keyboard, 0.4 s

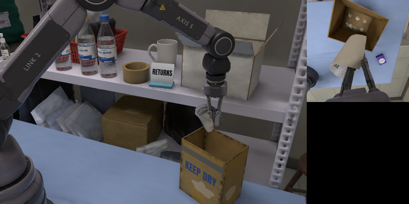R 152 361 612, 6 100 2, 98 -5 -20, 1. Camera 640, 0 45 89, 100 0 0

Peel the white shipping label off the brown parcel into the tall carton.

> d20 f31 w17 k1 e5 j2 x1
